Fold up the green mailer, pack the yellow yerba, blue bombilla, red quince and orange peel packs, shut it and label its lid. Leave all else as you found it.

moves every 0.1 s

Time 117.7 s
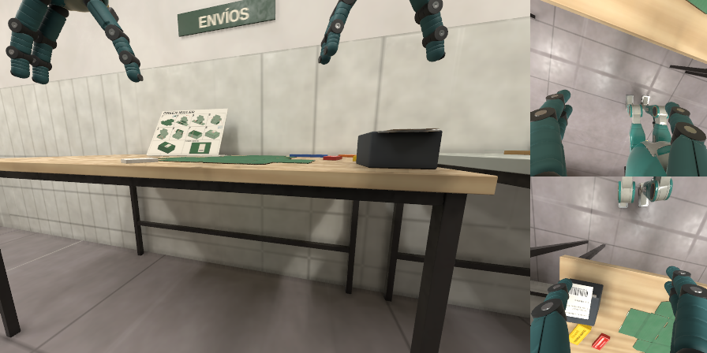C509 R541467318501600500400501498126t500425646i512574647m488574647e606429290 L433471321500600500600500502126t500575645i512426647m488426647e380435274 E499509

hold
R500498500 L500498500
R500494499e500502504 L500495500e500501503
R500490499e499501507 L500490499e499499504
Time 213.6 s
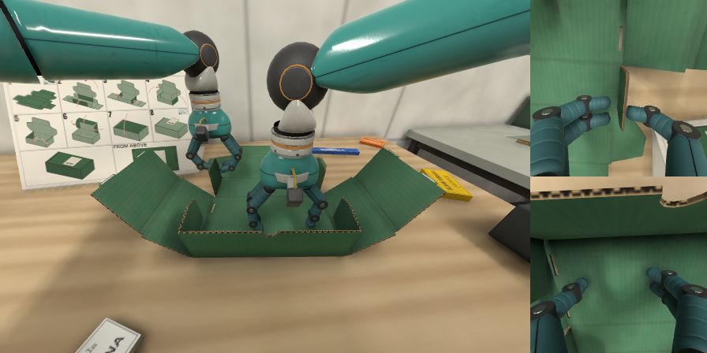C533 R510564310500600501400500498083t500449645i512546646m488552646e577482288 L471556347500600500400500498017t500517629i512483631m488483631e427493286 E500533

Lt500498500i500505500m500505500
Lt500498500i500505500m500505500
Lt500497500i500505500m500505500
Lt500496500i500505500m500505500
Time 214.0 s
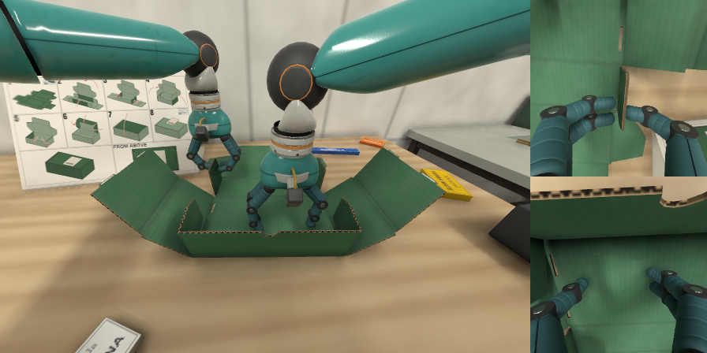C533 R510564310500600501400500498083t500449645i512546646m488552646e577482288 L471556347501600500400501498008t500514630i512489631m488489631e427493286 E500533

Lt500496500i500505500m500505500
Lt500496500i500505500m500505500
Lt500496500i500505500m500505500
Lt500500499i500501500m500501500
Lt500498498i500502498m500502498
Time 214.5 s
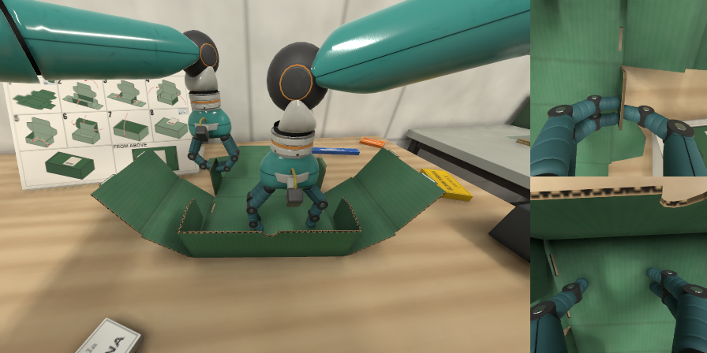C533 R510564310500600501400500498083t500449645i512546646m488552646e577482288 L471556347501600500400501498001t500511630i512493631m488493631e427493286 E500533

Lt500494495i500504496m500504496
Lt500492495i500506496m500506496
Li500505497
Lt500493496i500506497m500506497
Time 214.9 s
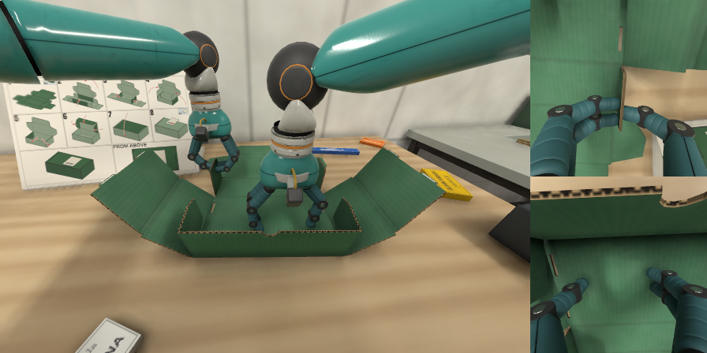C533 R510564310500600501400500498083t500449645i512546646m488552646e577482288 L471557347501600500400501498000t500510629i512494630m488494630e427493286 E500533

hold
hold
L500497499t500493496
L499493495500500501500
L500490491499500501500
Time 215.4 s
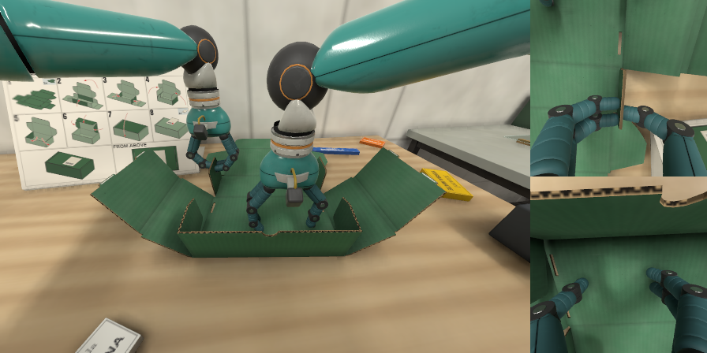C533 R510564310500600501400500498083t500449645i512546646m488552646e577482288 L470555345500600500400500498000t500510629i512494631m488494630e425492286 E500533

L500490488
L500491485498500501500e487495498
L500492482t500491494i500507496m500507497
L501494480497500501500
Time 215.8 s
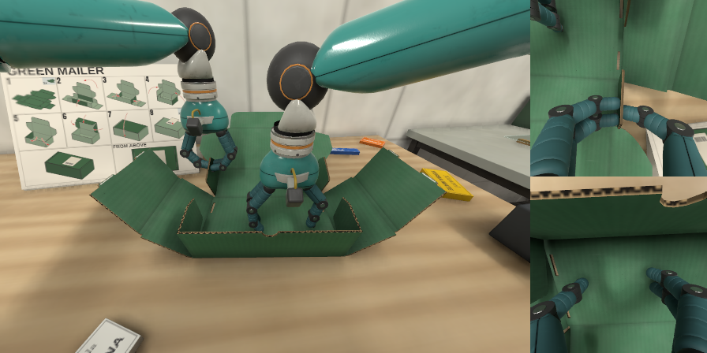C533 R510564310500600500400500498083t500449645i512546646m488552646e577482288 L471551338499600499400499498000t500510630i512495631m488494630e420491285 E500533

L500496479496500502500
L501499479496500502500
L500503479496500502500
L500506479495500502500
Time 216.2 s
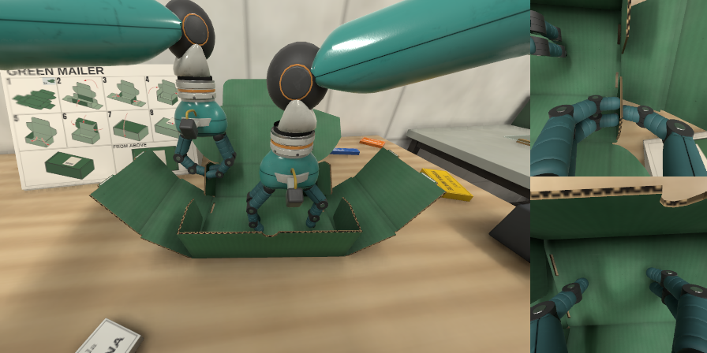C533 R510564310500600500400500498083t500449645i512546646m488552646e577482288 L471550329496600495400496498000t500510630i512495631m488494630e416492284 E500533

L500508479494499503500
L500510482494499503500
L500511485495500503500
L500511488495500503500
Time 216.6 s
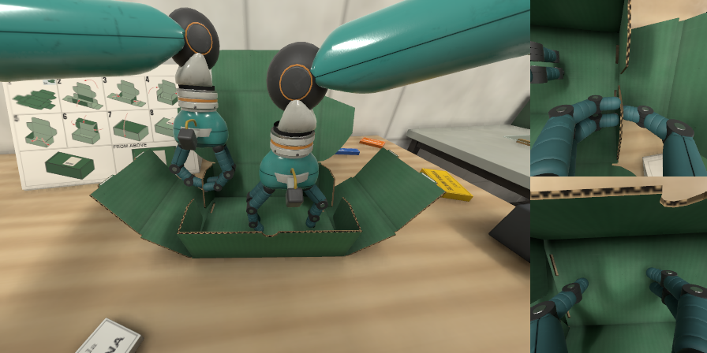C533 R510564310500600500400500498083t500449645i512546646m488552646e577482288 L471553322493599489400493499000t500510630i512495631m488494630e416494283 E500533

L499510491
L499508494497499501500
hold
hold
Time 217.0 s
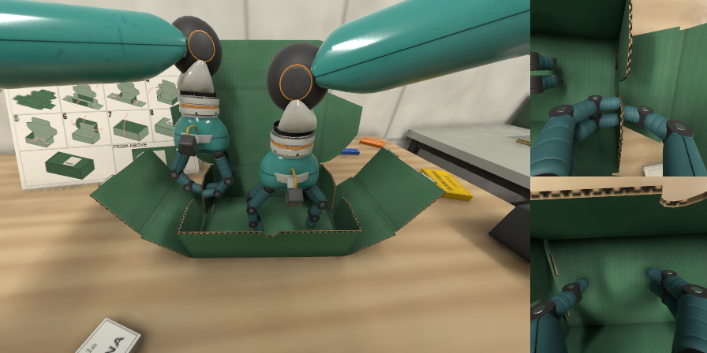C533 R510564310500600500400500498083t500449645i512546646m488552646e577482288 L471555320492599487400492498000t500510630i512494631m488494630e416495283 E500533

hold
L499505500t500487490i500511492m500511495
L499508500t500482486i500516489m500515492
L499509500t500481485i500516488
L499510501m500515492
L498510501t500482486
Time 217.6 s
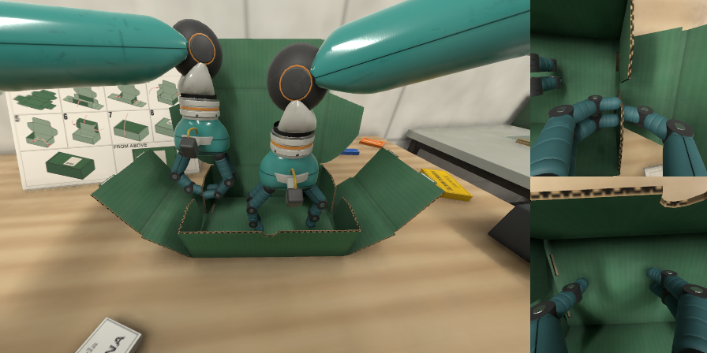C533 R510564310500600501400500498083t500449645i512546646m488552646e577482289 L471555320492599487400492498000t500509629i512495631m488494629e417496283 E500533

L498510502
L498510502
L498510502
L498510503
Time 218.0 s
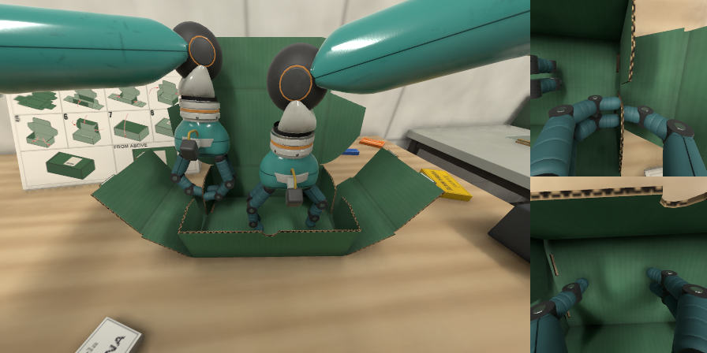C533 R510564310500600501400500498083t500449645i512546646m488552646e577482289 L471556319493599487400492498000t500509629i512495631m488494629e416496283 E500533

hold
Lm500516492
hold
hold
R503487501t500512500i500493501m500493501 L497510503
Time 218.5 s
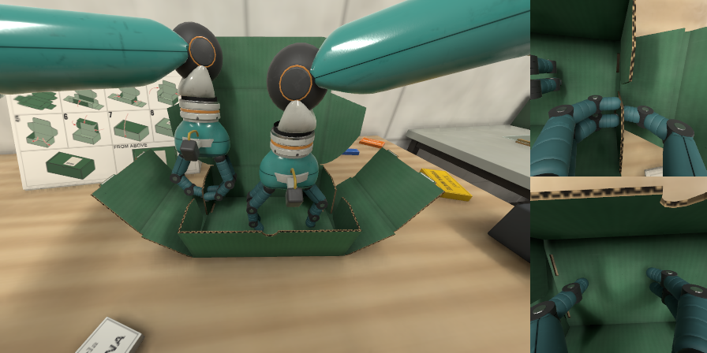C533 R511564310500600500400500498082t500450645i512546646m488552646e577482289 L471556319493599487400492498000t500509629i512495631m488494629e417496283 E500533

R505471499t500525498i500483499m500483500
R505457501500494501500t500534493i500474496m500474498 L498508502
R506456497499486500500t500532489i500475491m500473496
R505465498499484500500t500488496i500508495m500502494 L499509499
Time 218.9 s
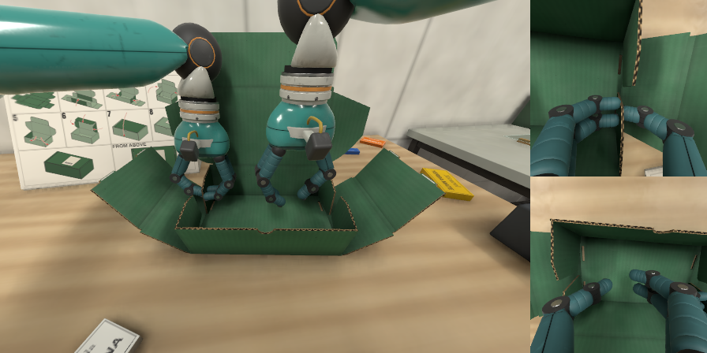C533 R513545309500600500401500485019t500486638i512520640m488525644e582473288 L471556320492599487400492498000t500509629i512494631m488494629e416496282 E500533

R503485499499490500500t500486501i500510500m500505498 L499511499
Rt500475503i500518501m500516500 L498512499
Rt500492502i500506500m500506501 L498512499
Rt500505499i500497498m500496499 L498512500
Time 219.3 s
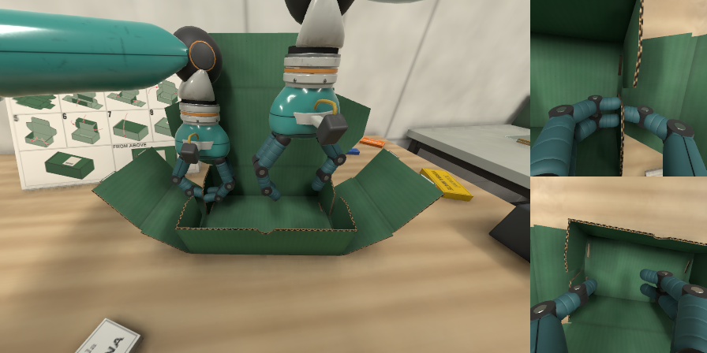C533 R514543309500600499402500479057t500463641i512536641m488537643e583470288 L471557320493599487400492498000t500509629i512494631m488494629e416497282 E500533

Rt500516497i500489497m500488497 L498513500
Rt500512497i500491498m500490498
Rt500490500i500507500m500508500
R500501501t500484501i500511501m500511499
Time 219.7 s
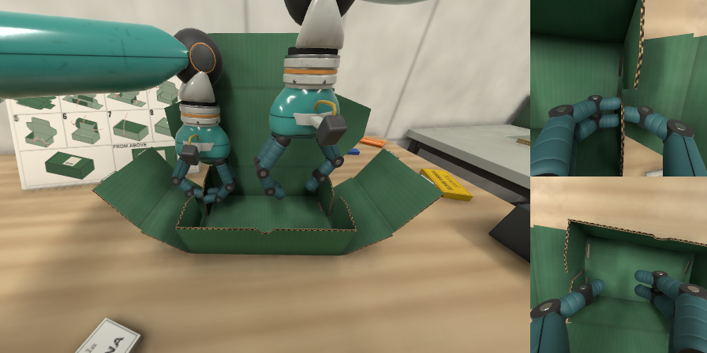C533 R514544309500600499402500480046t500469639i512532639m488532641e583471288 L471558320493599487400492498000t500510628i512495631m488494629e416497282 E500533

R501496501500497500500t500487500 L498512501
R504481501501486500500
R508470501501477501500
R516472499501473501500
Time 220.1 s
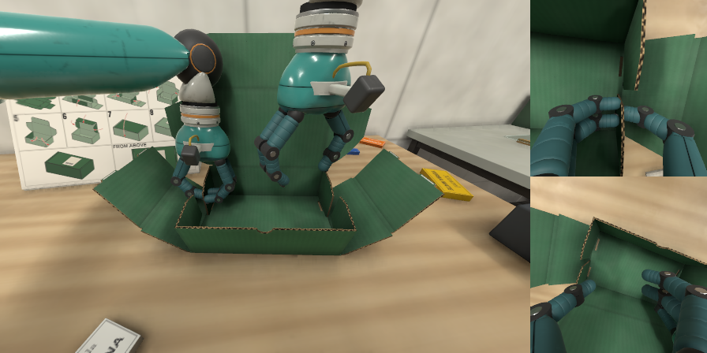C533 R516534309499600501410499457061t500460639i512538640m488539640e586466287 L471558320493599487400492498000t500510628i512495631m488494629e417497282 E500533

R523481496500472502500 L498512500
R528487495501473503500
R531490495501473503500
R532491495501473503500e533491481
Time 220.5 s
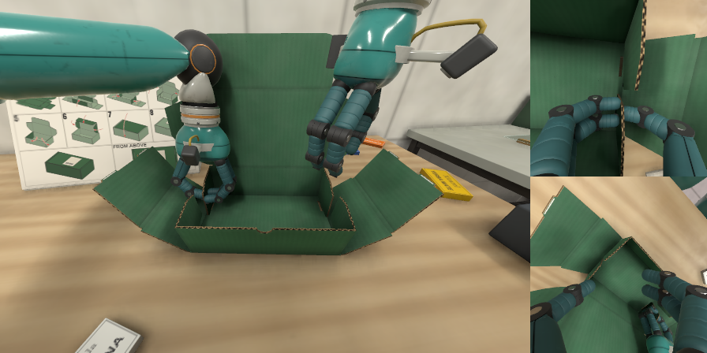C533 R529528306495600501435497424061t500460639i512538640m488539640e599462281 L471558320493599487400492498000t500510628i512495631m488494628e417497282 E500533

R531491495501473503500e532491479
R531492495501473503500e530493477
R532493494501473503500
R535499489502473503500
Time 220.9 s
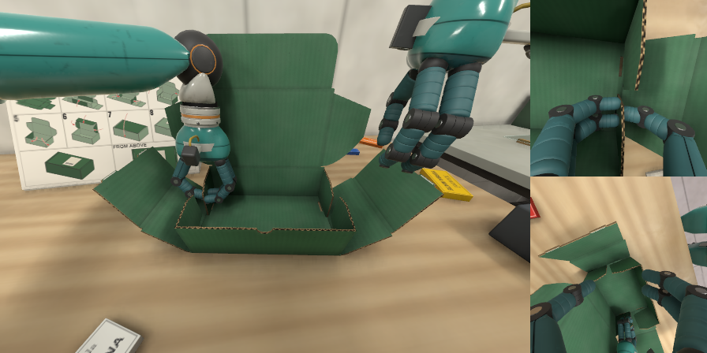C533 R543524302489599500471497404061t500460639i512538640m488539640e613459271 L471558320493599487400492498000t500510628i512495630m488494628e417497282 E500533

R538506485502474502500
R542511485502477501500
R543517488502482500500
R537529495501490499500
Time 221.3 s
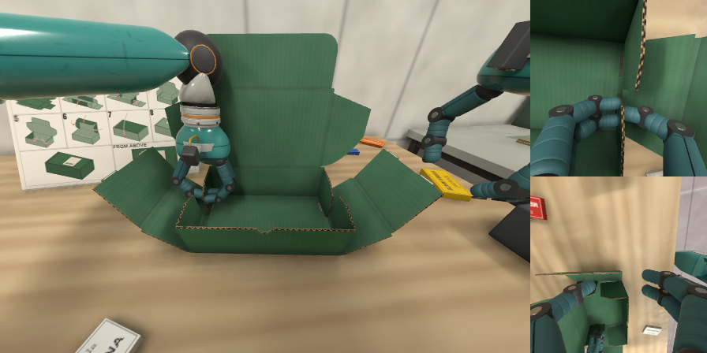C533 R561530296488599500501500400061t500460639i512538640m488539640e627458256 L471558320493599487400492498000t500510628i512495630m488494628e417497282 E500533

R528540500500497498500
R516547502e502516499
R506544502e498516505
R501525502
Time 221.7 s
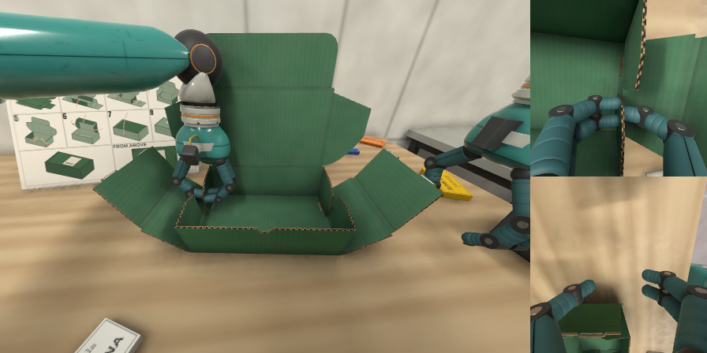C533 R567548296490599499503500400061t500460639i512538640m488539640e629464253 L471558320493599487400492498000t500510628i512495630m488494628e417497282 E500533

R500508501
hold
L498511500
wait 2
R499500502
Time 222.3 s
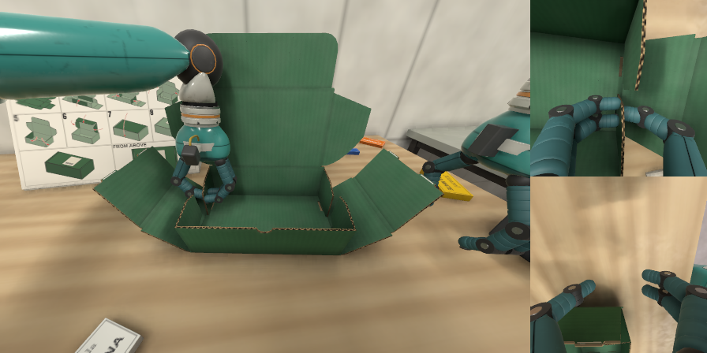C533 R567549296490599500502500400061t500460639i512538640m488539640e628465254 L471558320492599487400492498000t500510628i512495630m488494628e417497282 E500533

R499500503
hold
hold
R490498500500500502500
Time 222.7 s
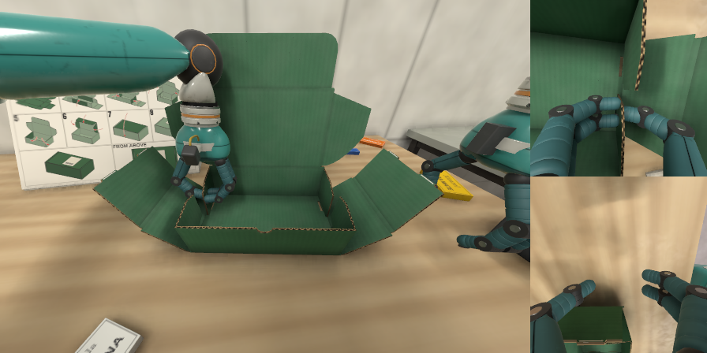C533 R566548296489599500502500400061t500460639i512538640m488539640e628465254 L471558320492599487400492498000t500510628i512495630m488494628e417497282 E500533

R480495498500500504500
R475493498500499505500
R475493498500499505500
R475491500501495508500
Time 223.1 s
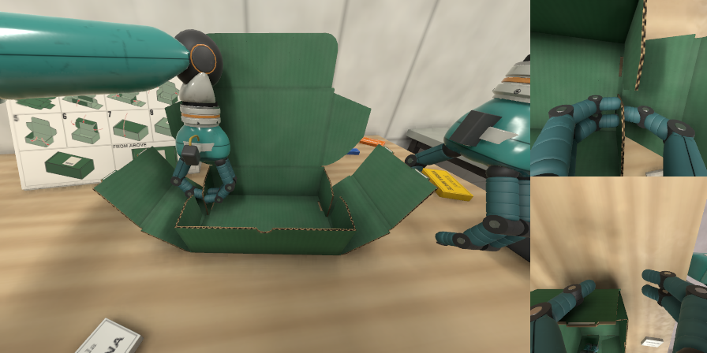C533 R556545295482598500504501400061t500460639i512538640m488539640e627466256 L471558320492599487400492498000t500510628i512495630m488494628e417497282 E500533

R474487501502491512500
R470486501502490512500
R465487502503491510500
R464492502503491508500
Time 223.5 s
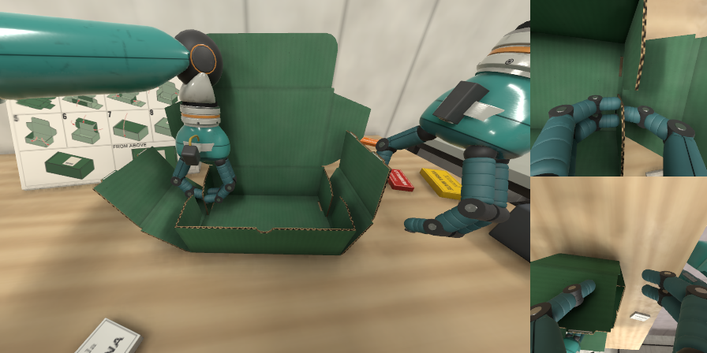C533 R542539295466594501518507402061t500460639i512538640m488539640e625467259 L471558320492599487400492498000t500510628i512495630m488494628e417497282 E500533

R467497502503492505500
R469502502501495503500e484507519
R471504502500498501500
R476507501500500498500
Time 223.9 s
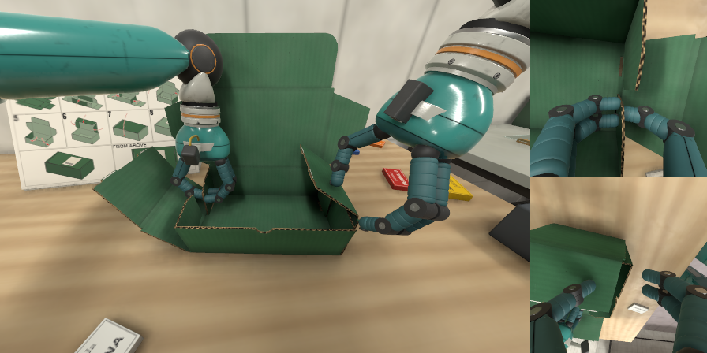C533 R529539296463593500523510403061t500461638i512538640m488539640e618471266 L471558320492599487400492498000t500510628i512495630m488494628e417497282 E500533

R481510500500500496500
R487514501502498492500t500499501
R492516502504496488500
R497513502506492488500
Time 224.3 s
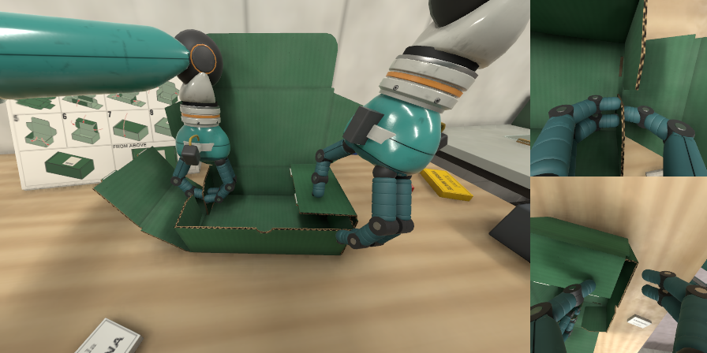C533 R524545296476597504529511405061t500461639i512538640m488539640e610473274 L471558320492599487400492498000t500510628i512495630m488494628e417497282 E500533

R502510503506488491500t500498501
R505510503506486492500
R505510504506485492500
R505508504505485490500
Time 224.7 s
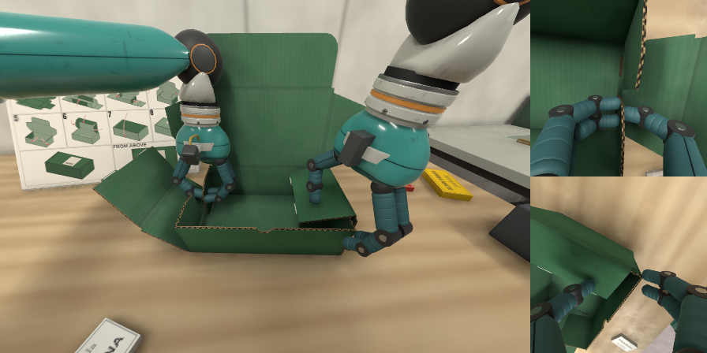C533 R526548297486599509550515414062t500460639i512538640m488539640e605473277 L471558320492599487400492498000t500510628i512495630m488494628e417497282 E500533

R505507505504484489500t500499500
R505507505504484488500
R504507505504485489500
R500506507502491493500
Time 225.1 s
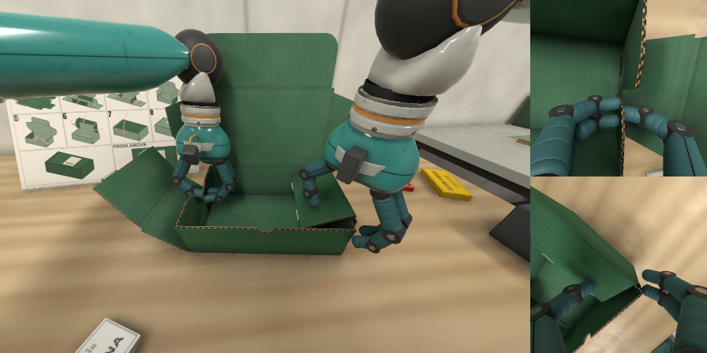C533 R528550298499599514569510429062t500459639i512538640m488539640e600472281 L471558320492599487400492498000t500510628i512495630m488494628e417497282 E500533

R497507510
R495507511
R495506511500500500500
R497504507
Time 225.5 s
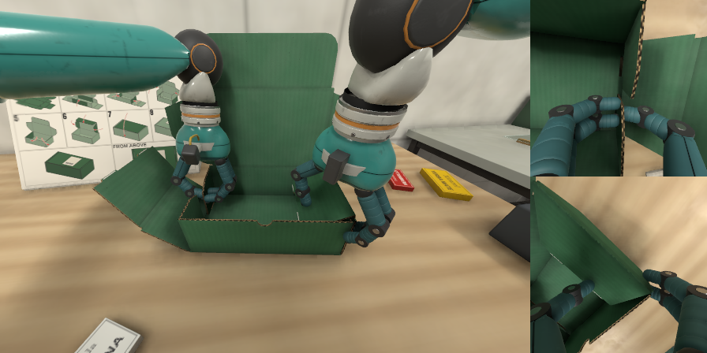C533 R526552302500599514570510430064t500459639i512540640m488541640e596473283 L471558320492599487400492498000t500510628i512495630m488494628e417497282 E500533

R499502504t500501500m500497500
hold
hold
Rt500503498
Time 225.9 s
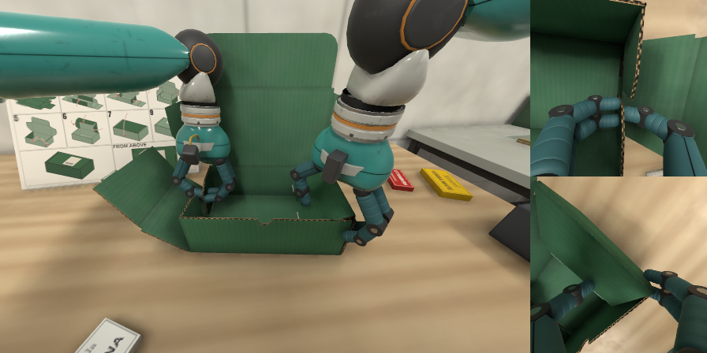C533 R526552302500599514570510430064t500459639i512540640m488540640e596473283 L471558320492599487400492498000t500510628i512495630m488494628e417497282 E500533

Rt500505494m500498500
R499502502499501501500
R500505502500501501500t500504495
R501508501501501500500
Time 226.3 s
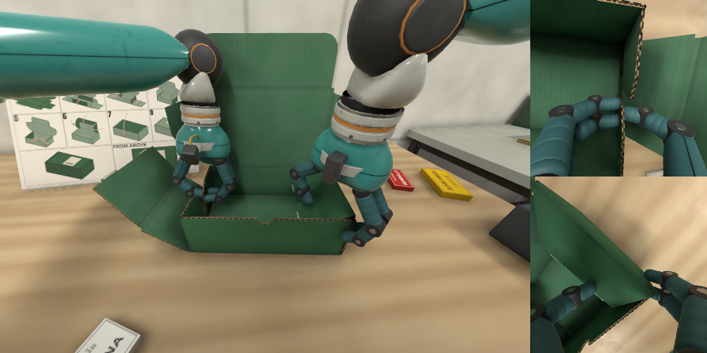C533 R526553302500599515570511429060t500463633i512541640m488540640e596474283 L471558320492599487400492498000t500510628i512495630m488494628e417497282 E500533

R501510501502501500500
R501510501t500504502i500496500m500496500
R501510501501500500500t500507504i500490499m500490499
R501509501502500500500i500491499
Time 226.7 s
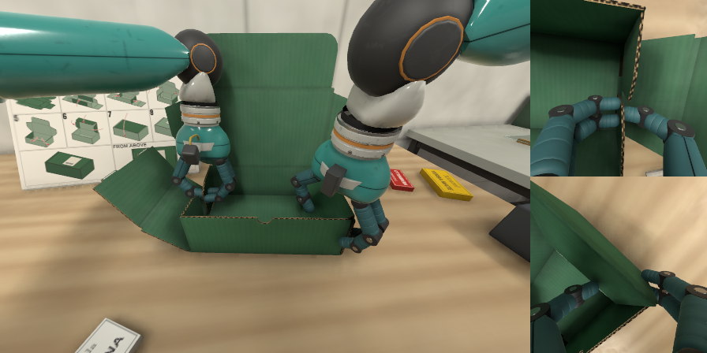C533 R526557302500599517570512429052t500467635i512536639m488537639e596476283 L471558320493599487400492498000t500510628i512495630m488494628e417497282 E500533

R501507501502500500500t500506501i500493498m500492498
R500507502502500500500t500505499m500493499
R500507502502500500500t500505498i500495499m500493499
R500507501502500500500t500505497i500495499m500492498
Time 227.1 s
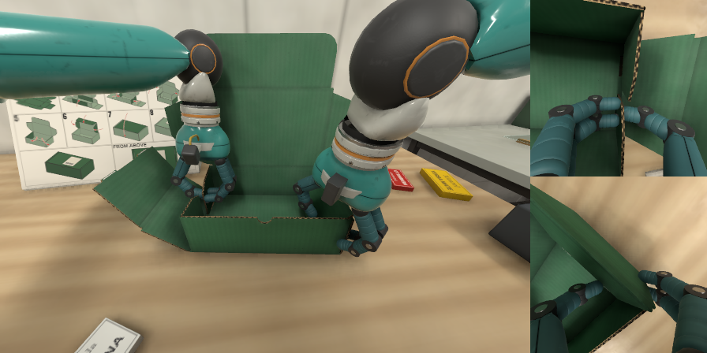C533 R527558302500598520570514430045t500471635i512533638m488535638e596477282 L471558320492599487400492498000t500510628i512495630m488494629e417497282 E500533

R501508501502500500500i500495499
R501508501502500500500t500505497i500495498m500492497
R500507501502500500500t500504497i500495498m500492498
R500506502502500501500t500504497i500495498m500492498
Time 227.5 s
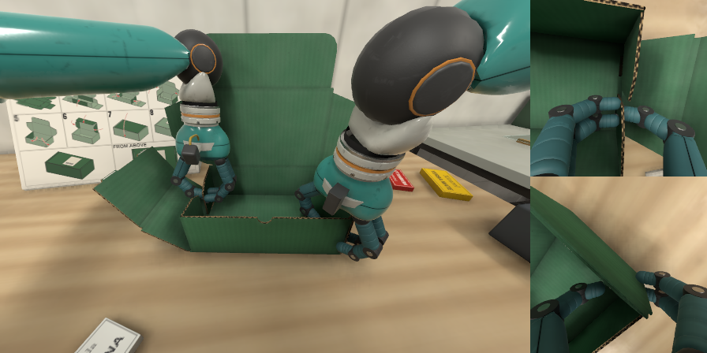C533 R527560301501598522570515430038t500475631i512529636m488531636e596479282 L471558320492599487400492498000t500510628i512495630m488494629e417497282 E500533

R500506502503500501500t500511491i500488492m500485491
R501506502
R500506502502500500500m500486493
R500505502503500501500t500508496i500491496
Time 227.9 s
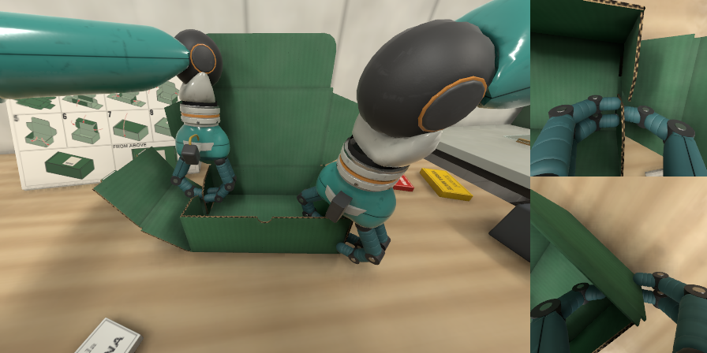C533 R528561301501597525570517431031t500478626i512525631m488528631e597480282 L471558320492599487400492498000t500510628i512495630m488495629e417497282 E500533

R499505501
R500506501502501501500t500508496
Rt500509496
R499506502
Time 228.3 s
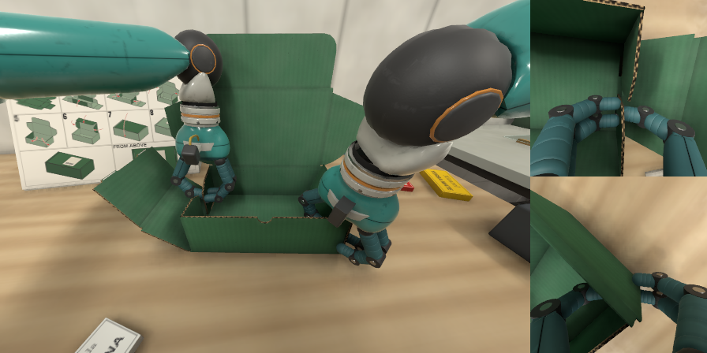C533 R528562301500596527570519431029t500479626i512524630m488526630e598480281 L471558320492599487400492498000t500510628i512495630m488494629e417497282 E500533

R499507502
hold
R499508502
R499508501t500508495i500494499m500491499
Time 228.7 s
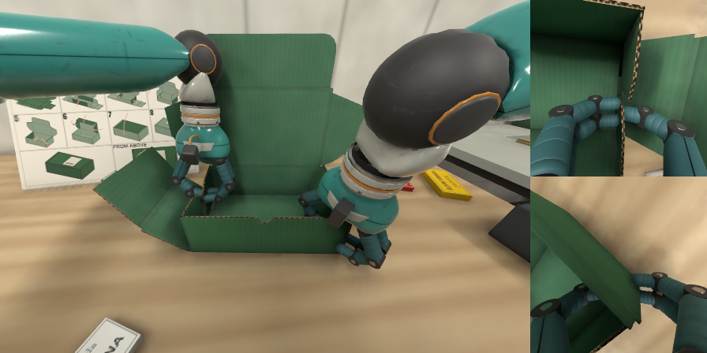C533 R528562301500596527570519431027t500480625i512524629m488525629e598481281 L471558320492599487400492498000t500510628i512495630m488494629e417497282 E500533

Rt500506498i500491496m500489497
R500508502
hold
R499506502t500506499i500493498m500492499
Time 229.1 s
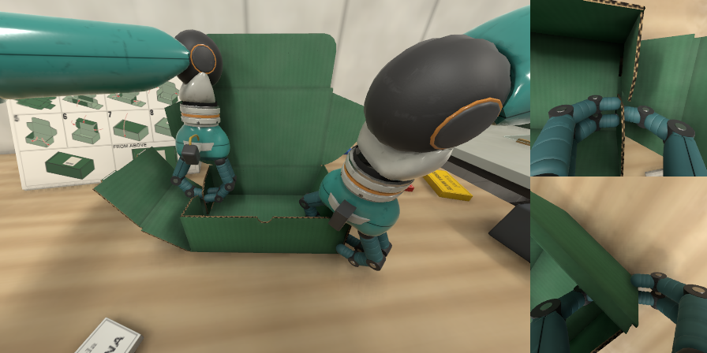C533 R529563300500596527570519431025t500481625i512522628m488524627e598481281 L471558320492599487400492498000t500510628i512495630m488494629e417497282 E500533

hold
hold
R499506502498500500500t500510496i500489496m500488497
R499506502495501500500t500511495i500488496m500487496
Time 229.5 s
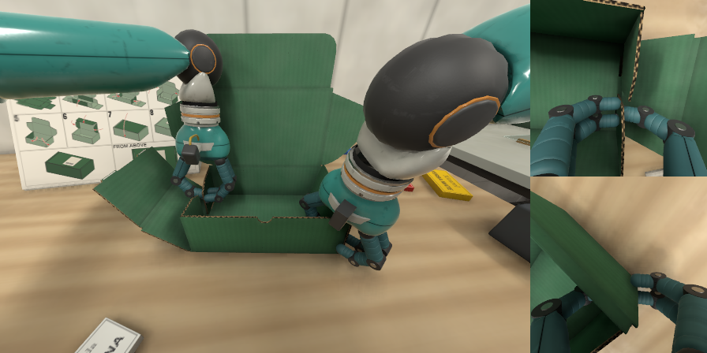C533 R529563300501597525570518431023t500482625i512521628m488523627e598481281 L471558320492599487400492498000t500510628i512495630m488494629e417497282 E500533

R500506502495501500500
R500507501
R500508501501501501500
R500509501i500491497m500490497
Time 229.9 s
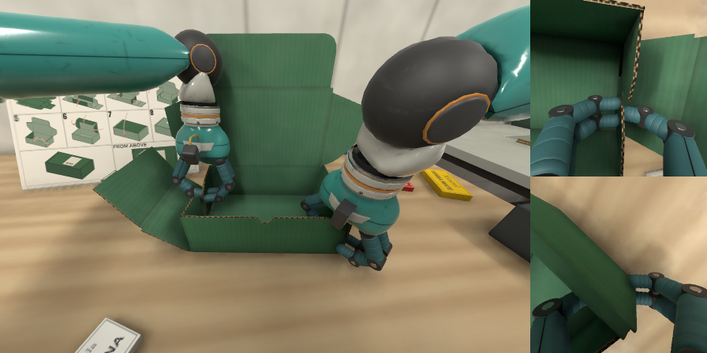C533 R529564300501597523570516430020t500483625i512519626m488520626e598481281 L471558320492599487400492498000t500510628i512495630m488494629e417497282 E500533

R500510500501500501500i500492498
R501510500502500501500t500509496i500492498
R501511500502501500500 L499512499
R501510500
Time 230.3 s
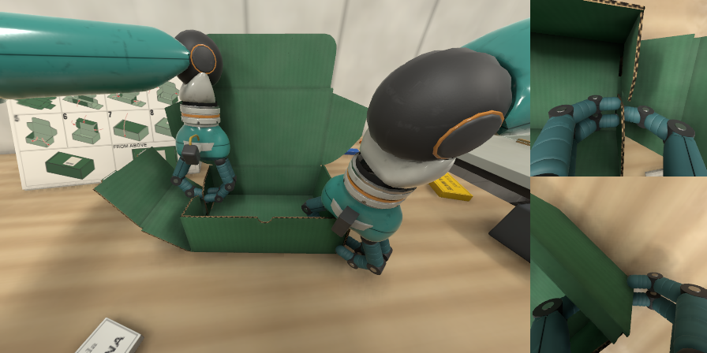C533 R530565299501596526570518431017t500484625i512518626m488517625e599482280 L471558320493599487400492498000t500510628i512495630m488494629e417497282 E500533

R501510500501501500500
R501510501
R501509501500501501500
hold
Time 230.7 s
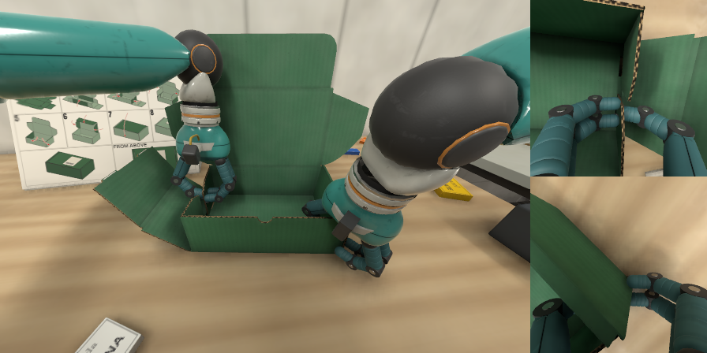C533 R530565299500596528570520432015t500484624i512517625m488516624e599483280 L471558320493599487400492498000t500510628i512495630m488494629e417497282 E500533

R501508502
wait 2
R501508502500496500500t500504498i500496500m500498502 L499508499t500490494i500508495m500508496
R501508502500490500500t500501500i500499501m500501503 L499505499t500501500i500501500m500501500
R501506502500488500500t500499501i500500502m500503504 L499504499t500502500i500499500m500499500
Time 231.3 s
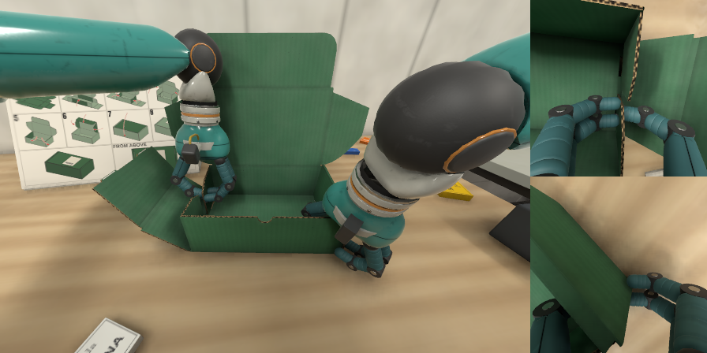C533 R530566299498596528575520437015t500484624i512518626m488515625e600482280 L471558320492599487400492498000t500510628i512495630m488494629e417497282 E500533

R501504503500489500500t500505501i500494501m500497502 L499502499t500503500i500497500m500497500
R501502501500493500500t500504501 L500493498503501499500t500503500i500496500m500496500
L500484497508502498500t500507502i500489500m500491501
Rt500504500i500494499m500495499 L499480497510502497500t500507501i500491500m500492501
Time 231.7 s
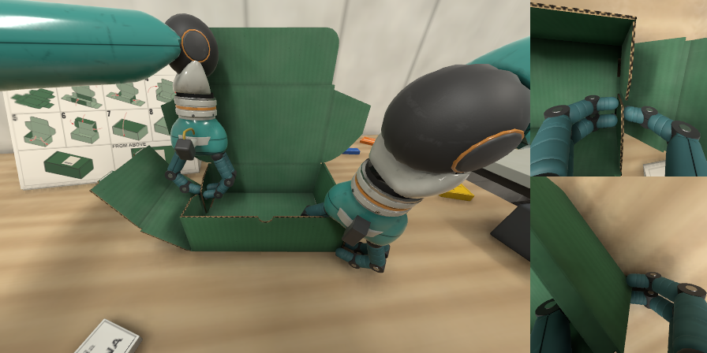C533 R530566299495596527581519445014t500485627i512517629m488515628e601481279 L471554319493599492400493499008t500515629i512490630m488490629e413495281 E500533

Rt500503500i500495499m500496499 L499480497510502496500t500503500m500493501
Rt500502500i500496499m500497499 L500480497509502496500t500501500
L500481497508502497500t500499500m500498501
Rt500503499m500496498 L500489498505501498500
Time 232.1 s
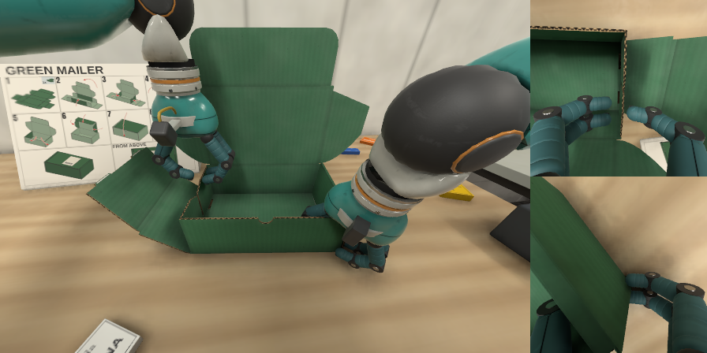C533 R530567299495596527581519445013t500486627i512516629m488515628e601481279 L471544318499600507400498501018t500519629i512483630m488483630e406492279 E500533

Ri500495498 L500497499
L500501500500500500500
hold
L503500501500501499500
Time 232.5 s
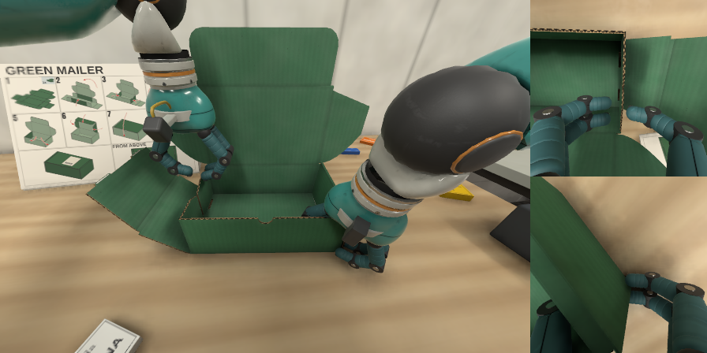C533 R530567299496596527581519445012t500486627i512516629m488515628e601481279 L471543318499600509400499501018t500518629i512483630m488483631e405492279 E500533

L518491503503509493500
L535482505507516486500
L544482505509519483500
L546487505509519483500
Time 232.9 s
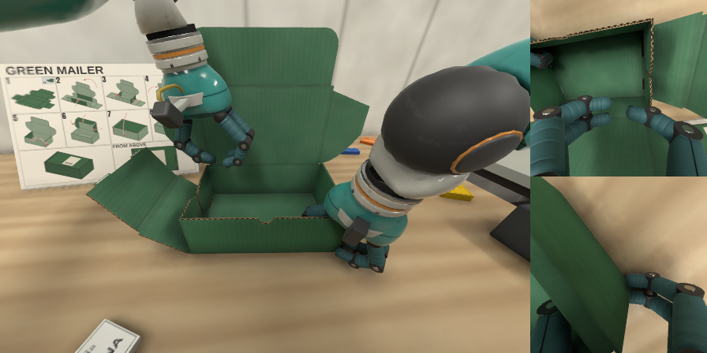C533 R530567299496596527581519445012t500486627i512516629m488515628e601481279 L484537320518597516404515522018t500518629i512483630m488483631e407492279 E500533

L547494504509518484500
L549500504509517484500
L550503504508516484500
L550504505508516484500
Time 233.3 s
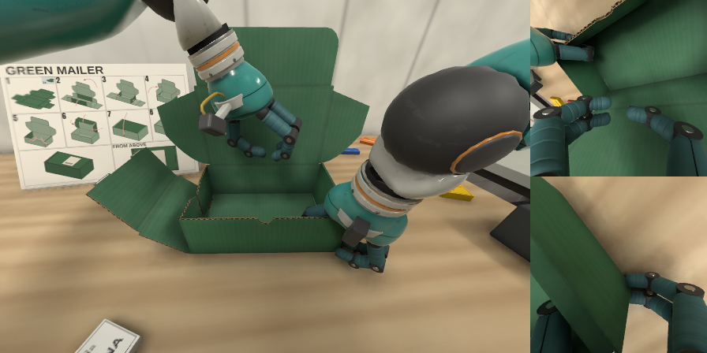C533 R530567299496596527581519445012t500486627i512516629m488515628e601481279 L503535322542589520416529546018t500518629i512483630m488483631e413498280 E500533

L550504505508516484500
L550505504508515484500
L548510503506511488500
L544516502504507493500
